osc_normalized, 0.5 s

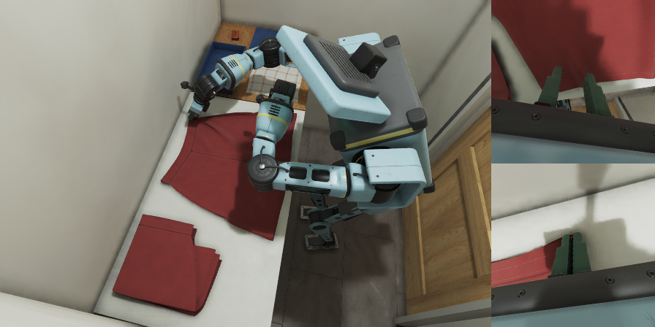R 710 -202 22, 44 -1 -90, -17 -98 -8, 3. L 341 -87 97, 3 -2 -100, -57 -82 0, 31. Base. Camera 445 676 1059, 1 -52 -85, -100 -3 0

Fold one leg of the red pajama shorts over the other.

[0.031, -0.038, 0.001, -0.004, 0.010, -0.090, 0.98, 0.000, 0.000, 0.000, 0.000, 0.000, 0.000, 0.43, -0.095, -0.202, 0.084]
